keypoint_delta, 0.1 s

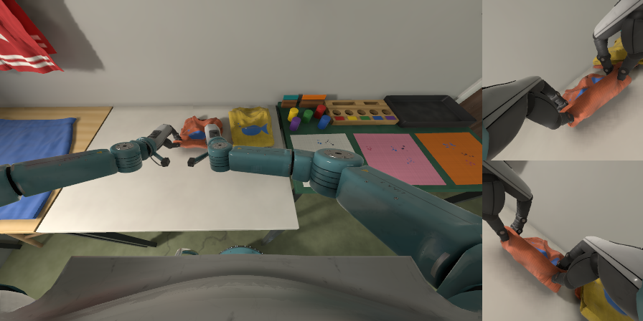R -122 504 417, -20 90 38, -11 -40 91, 3, tips 16 34 125, 21 51 126, 9 52 126. L -254 504 417, 19 90 38, -10 40 -91, 3, tips 16 -33 125, 22 -51 126, 5 -50 127. Base. Head 0 57. Camera 1346, 0 84 54, 100 0 0

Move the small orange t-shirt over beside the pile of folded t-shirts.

R499510491502502492503507485t504537482i497475487m496487492 L501511491498502492498507485t504463483i497523489m500515492 E499500
